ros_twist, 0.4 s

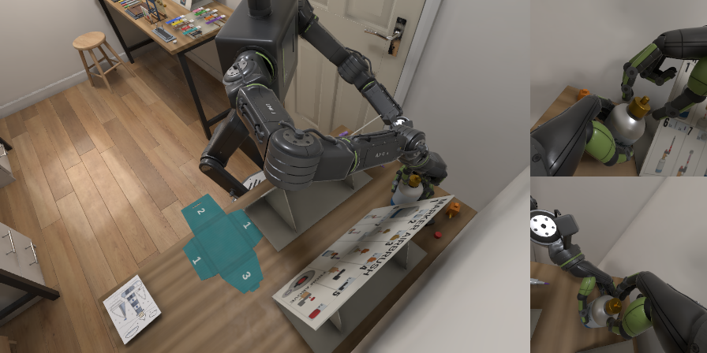R 516 -242 147, -2 0 -100, 90 44 -1, 39, tips 15 20 124, 24 74 125, 6 74 125, -10 40 66, -21 39 60. L 515 -241 68, -30 -86 -42, -94 33 1, 59, tips 15 -10 124, 21 -84 125, 4 -85 125, -12 -85 121, -28 -80 109. Base. Camera 297 -790 825, -24 55 -80, 96 27 -9

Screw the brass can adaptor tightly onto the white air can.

right_twist: {linear: {x: 0.000, y: 0.005, z: 0.001}, angular: {x: 0.01, y: 0.00, z: 1.22}}
right_gripper: {position: 0.039}
right_thumb: {thumb_x: 0.000, thumb_y: 0.000, thumb_z: 0.000}
right_index: {index_x: 0.000, index_y: 0.000, index_z: 0.000}
right_middle: {middle_x: 0.000, middle_y: 0.000, middle_z: 0.000}
right_ring: {ring_x: 0.000, ring_y: 0.000, ring_z: 0.000}
right_little: {little_x: 0.000, little_y: 0.000, little_z: 0.000}
left_twist: {linear: {x: 0.000, y: 0.000, z: 0.000}, angular: {x: 0.00, y: 0.00, z: 0.00}}
left_gripper: {position: 0.044}
left_thumb: {thumb_x: 0.000, thumb_y: 0.000, thumb_z: 0.000}
left_index: {index_x: 0.000, index_y: 0.000, index_z: 0.000}
left_middle: {middle_x: 0.000, middle_y: 0.000, middle_z: 0.000}
left_ring: {ring_x: 0.000, ring_y: 0.000, ring_z: 0.000}
left_little: {little_x: 0.000, little_y: 0.000, little_z: 0.000}
cmd_vel: {linear: {x: 0.000, y: 0.000}, angular: {z: 0.000}}
